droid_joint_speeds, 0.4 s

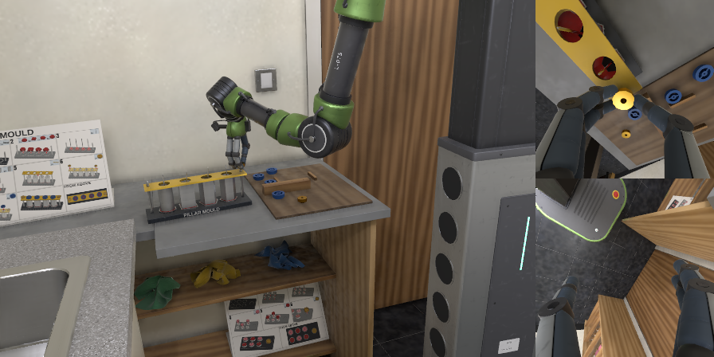R joints -37 -42 129 -4 -109 -2, 179 -159 904, 26 16 -95, 72 62 30, 126, tips 0 -75 146, 12 74 147, -12 74 147. L joints 41 10 100 38 -95 115, 471 468 992, 0 1 -100, 84 -54 0, 20, tips 0 19 145, 12 -18 147, -12 -18 146. Torso joints 757. Base. Camera -814 583 1384, 93 -14 -33, -17 -98 -6

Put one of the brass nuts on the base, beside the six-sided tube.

[0.00, 0.00, 0.00, 0.00, 0.00, 0.00, 0.00, 0.000, 0.000, 0.000, 0.000, 0.000, 0.000, 0.000, 0.000, 0.000, 0.00, -0.01, -0.04, 0.00, 0.04, -0.03, 0.96, 0.000, 0.000, 0.000, 0.000, 0.000, 0.000, 0.000, 0.000, 0.000, 0.000, 0.000, 0.000, 0.000]
